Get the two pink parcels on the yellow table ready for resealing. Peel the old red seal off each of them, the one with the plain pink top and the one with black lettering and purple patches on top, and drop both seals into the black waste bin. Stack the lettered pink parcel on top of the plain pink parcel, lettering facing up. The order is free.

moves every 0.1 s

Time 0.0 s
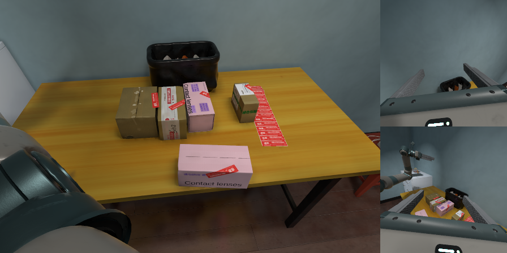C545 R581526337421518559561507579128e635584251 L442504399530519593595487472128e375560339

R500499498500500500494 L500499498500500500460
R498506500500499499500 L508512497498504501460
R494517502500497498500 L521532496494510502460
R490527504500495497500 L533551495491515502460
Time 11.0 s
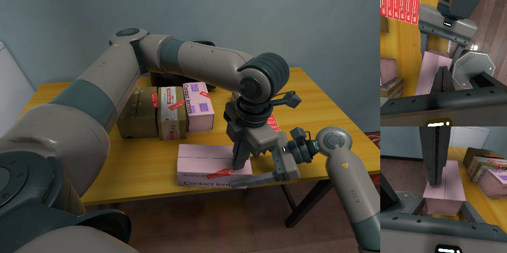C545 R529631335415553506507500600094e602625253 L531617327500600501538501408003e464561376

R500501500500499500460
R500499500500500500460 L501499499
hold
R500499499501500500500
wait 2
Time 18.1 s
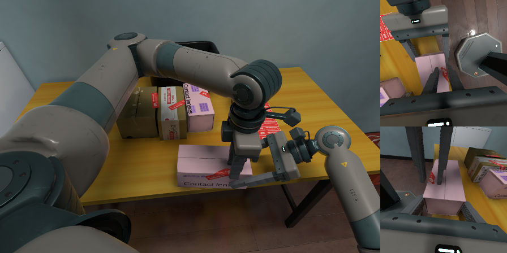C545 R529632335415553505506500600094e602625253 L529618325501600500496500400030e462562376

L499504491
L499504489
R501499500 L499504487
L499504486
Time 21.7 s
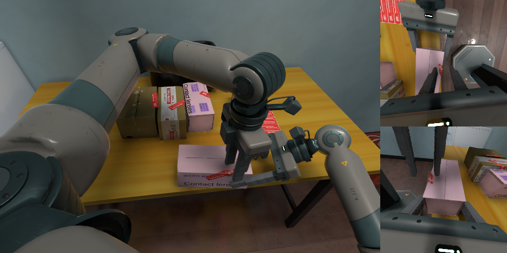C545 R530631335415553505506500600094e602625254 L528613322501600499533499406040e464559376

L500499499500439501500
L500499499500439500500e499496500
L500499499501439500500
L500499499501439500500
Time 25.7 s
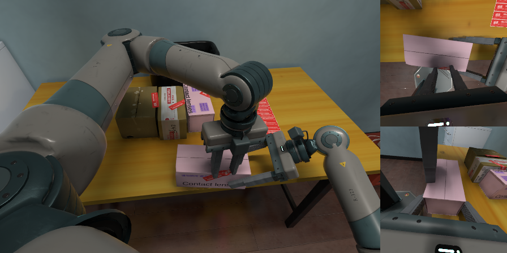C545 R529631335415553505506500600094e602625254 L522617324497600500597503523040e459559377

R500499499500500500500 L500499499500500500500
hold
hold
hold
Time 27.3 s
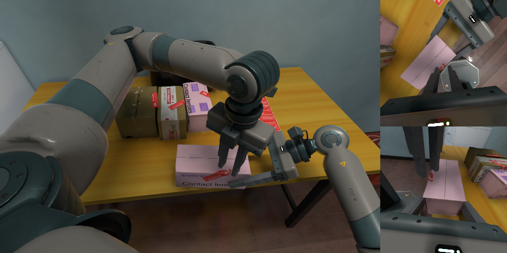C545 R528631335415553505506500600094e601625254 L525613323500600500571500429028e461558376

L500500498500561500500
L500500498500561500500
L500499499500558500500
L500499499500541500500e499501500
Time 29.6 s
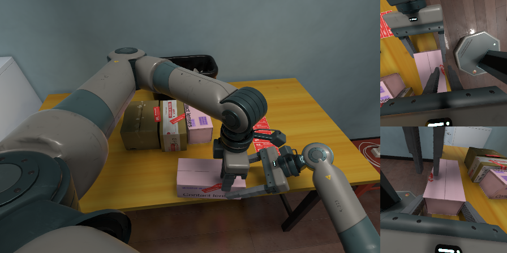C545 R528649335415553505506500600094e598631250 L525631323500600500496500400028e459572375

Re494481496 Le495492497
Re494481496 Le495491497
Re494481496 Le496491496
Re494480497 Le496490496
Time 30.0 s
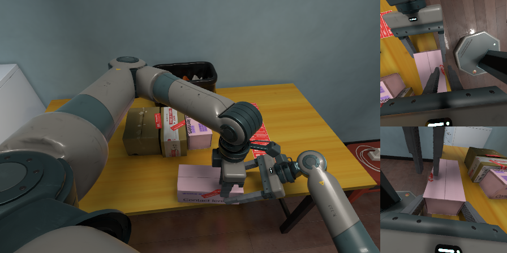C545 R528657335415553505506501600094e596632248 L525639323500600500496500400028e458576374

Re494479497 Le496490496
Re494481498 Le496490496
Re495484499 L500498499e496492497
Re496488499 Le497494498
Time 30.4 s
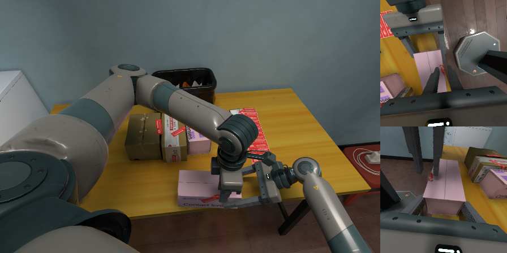C545 R528666335415553505506501600094e594635248 L525648323500600500496500400028e456582373

R500499499e497491499 Le498495498
Re497494499
hold
hold
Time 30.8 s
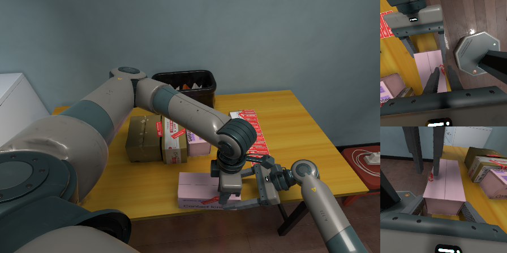C545 R528669335415553505506501600094e593635247 L525650323500600500496500400028e456583372

hold
L500499499501500500500
L499500498508500500500
L497501496516500500500
L496502495522500499500e539506496
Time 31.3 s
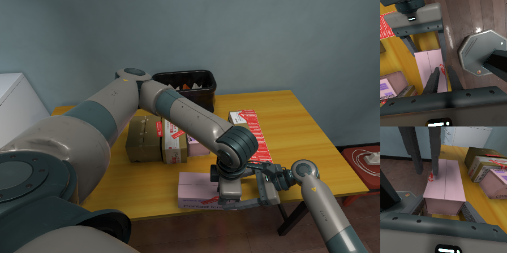C545 R528669335415553504506501600094e593635247 L524651323500599511496511401028e459584372

L497501494523500499500e550497496
L497501496524500499500e559489495
L498502497524500500500e567486492
L498503499524500500500e571486486
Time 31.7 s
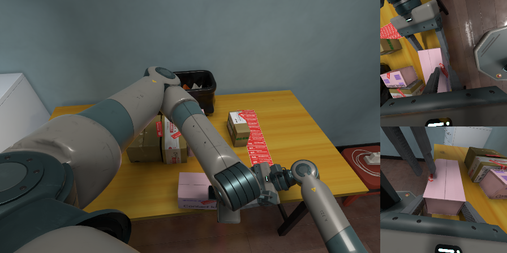C545 R528669335415553505506501600094e593635247 L523652322502592538497538408028e478583370

L498504500524500500500e571489482
L499505501524500499500e575488474
L499505501523500499500e579483467
L499505502520500500500e573479466
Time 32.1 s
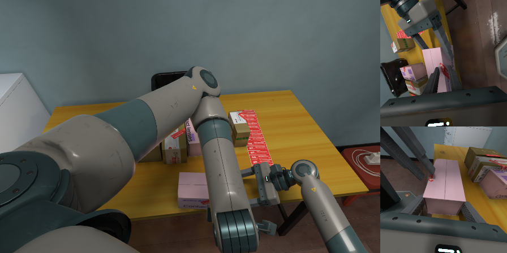C545 R528669335415553505506501600094e593635247 L523654322503580560497560420028e504579361

L499505504516500500500e557482470
L499507507e534484480
R500499499 L499508508e516486491
Le503490500
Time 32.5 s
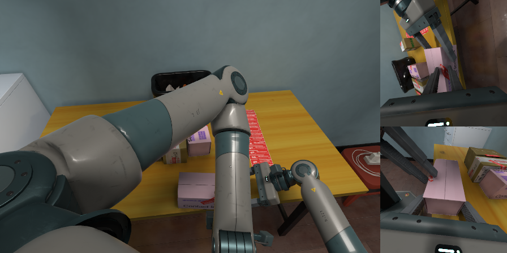C545 R528669335415553505506500600094e593635247 L522657325503570571497571430028e519573353

hold
L500500500
hold
hold
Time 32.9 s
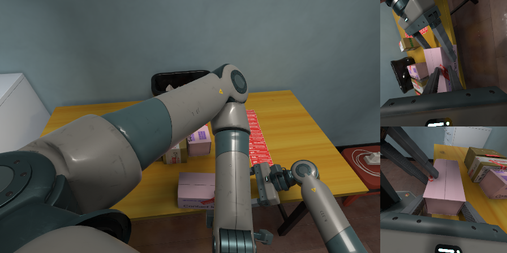C545 R528669335415553505506500600094e593635247 L523657325503571571497571429028e519572353

L499499499501500500497
L499499499501500500497
L499499499500500500497
hold
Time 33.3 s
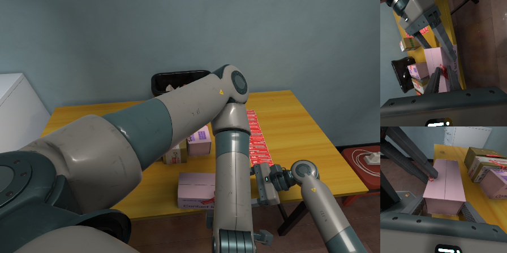C545 R528669335415553505506500600094e593635247 L522657325503570571497571430023e520573353

L500500499500500500497
hold
L500500500500500500497
hold
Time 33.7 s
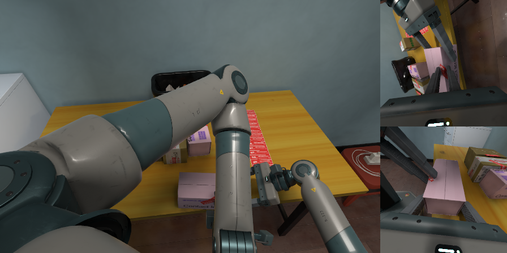C545 R528669335415553505506501600094e593635247 L522657325503570571497571430021e520573353

L500501500500500500497
L500501500500500500497
L500501500500500500497
L500501500500500500497
L500501500500500500497
L500501500500500500497
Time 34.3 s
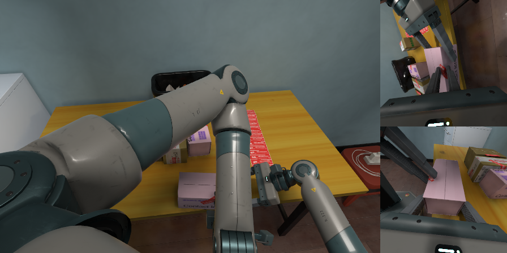C545 R528669336415553505506501600094e593635247 L522657325503570571497571430020e520573353

L500501500499500500497
L500501499499501500497e501495500
L500500499499501500497e505491497
L500499498500501500497e510488495
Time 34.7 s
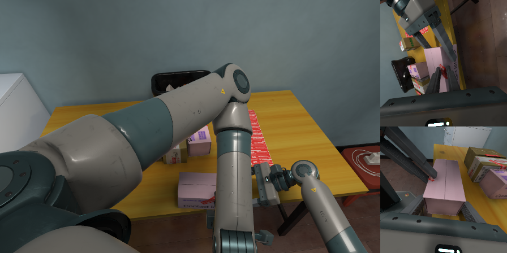C545 R528669335415553505506500600094e593635247 L522657325503571571497571430019e521572353

R500499499 L500499498500500500497e511488493
L500498497500500500497
L500498497500500500497
L500497497500501500497
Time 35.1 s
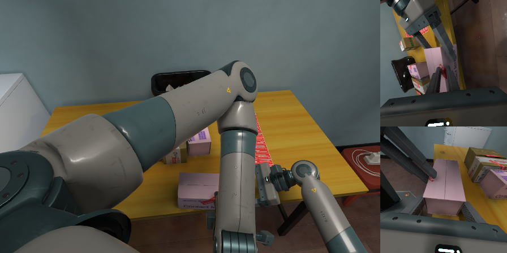C545 R528669335415553505506500600094e593635247 L522657325502571571497571430018e523569351

L500496497500501500497
L499496496500501500497
L499496496500500500497
L499497496500500500497e505495496
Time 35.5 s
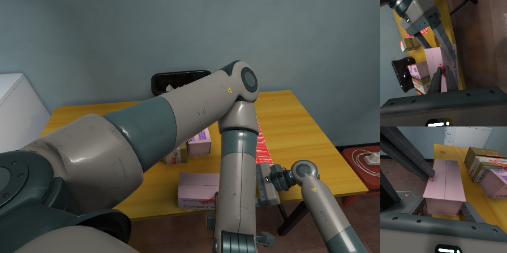C545 R528669335415553505506500600094e593635247 L522656324503571571497571429013e524569350

L499497497500500500497e506492496
L500498498500500500497e506492496
hold
L500499499500500500497
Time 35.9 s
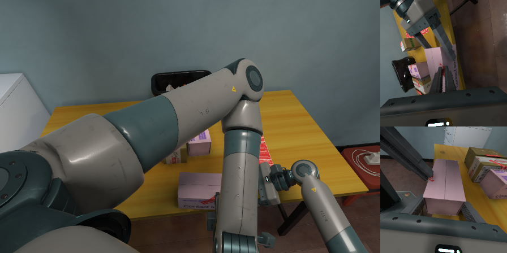C545 R528669335415553505506500600094e593635247 L522655323503571571497571429002e526567349

hold
hold
R499499499500500500500 L499498498
L498497498
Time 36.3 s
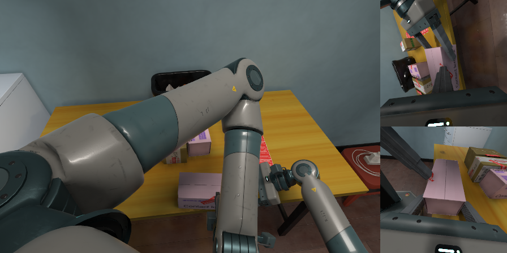C545 R528669335415553505506501600094e593635247 L522655323503571571497571429000e526566349

hold
L498498498
hold
hold
hold
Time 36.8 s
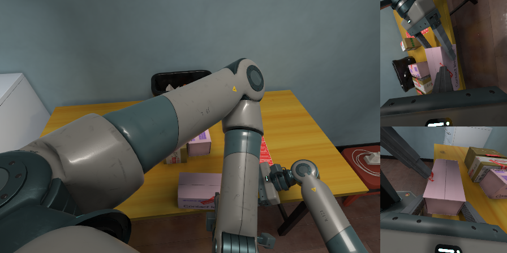C545 R528669335415553505506501600094e593635247 L522654323503571571497571429000e526566349

R499497499496501500500 L499496499501498496530e505494496
R499495500491501500500 L499492498502496492500e513487491
R501493501488501501500 L499488498503495489500e517485486
R503492501487500501500 L498488498503494489500e517484487
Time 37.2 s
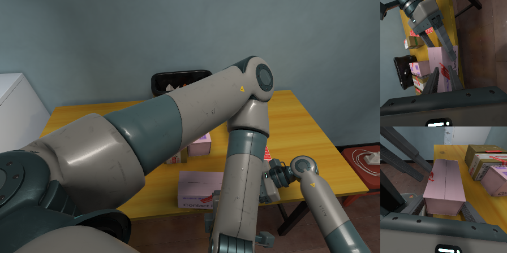C545 R528668336415553500507511599094e593633250 L522652322506569572506572431030e530564346

R504493501487500501500 L497489500503494490500e511491489
R504493502488500501500 L498490502503493490500e511489489
R504494502488500501500 L497491503503493490500e510489491
R504493503488501501500 L497492504503493490500e507492494
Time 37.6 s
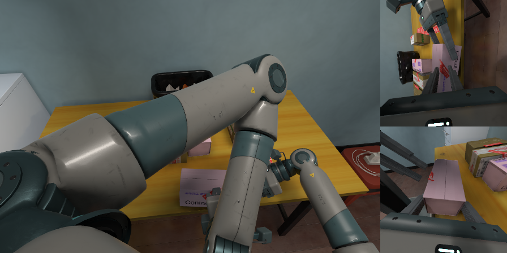C545 R530666336415552493507524597094e592629256 L521649323508566575519573434030e535560341

R504494502488500501500 L497493505503492491500
R504495502487500501500 L497495506503492491500
R503496503487500501500 L497496507503491491500e499499500
R504497503487500500500 L495498508503491491500e504495495
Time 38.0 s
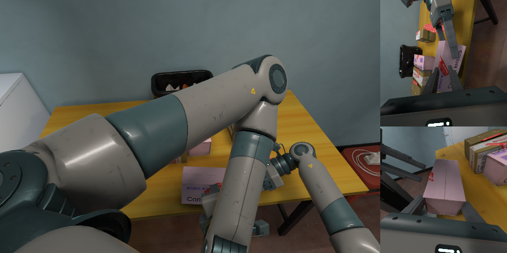C545 R532665337414549484506541591094e591624262 L520647326508562578535571439030e535561341

R504497503488500500500 L495499508504491492500e505495496
R504497502488500501500 L495500508503491492500
R504497503488500501500 L495502508503490493500
R504498503489500500500 L495503508503490493500
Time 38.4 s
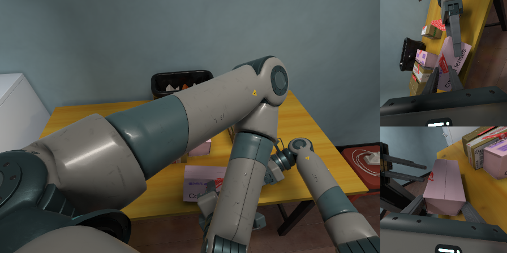C545 R533664339414546477506554584094e587619270 L519648329505559581548570447030e535560341

R503498502492500500500 L496503505
hold
hold
L500499499
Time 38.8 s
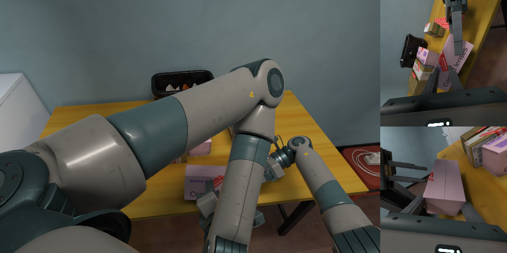C545 R534664339414544475506558581094e586615273 L518649330503557582552569450030e534562342

hold
L499500500500500499500
L498506502500499498500
L496512505500498496500e489513509
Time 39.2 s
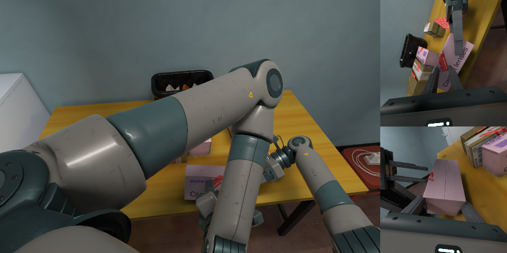C545 R534664340414544475506558581094e586615273 L518650331503557582553568450030e534563342

L496513507e487513511
L497510508e484512513
L499506507e488505510
L500504506e488503511
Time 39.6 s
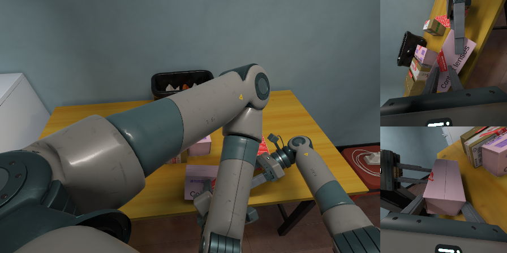C545 R534664339414544475506558581094e586615273 L517653333504557582556567451030e529567346

hold
hold
hold
L500502501499500499500
R499500497 L500502501498501499500
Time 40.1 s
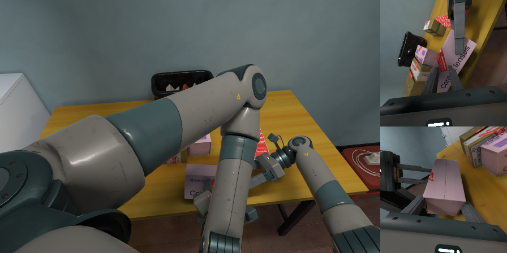C545 R534664340414544475507558581094e586615274 L517653334504557582556567451030e528568347

hold
hold
hold
L500502501499500500496
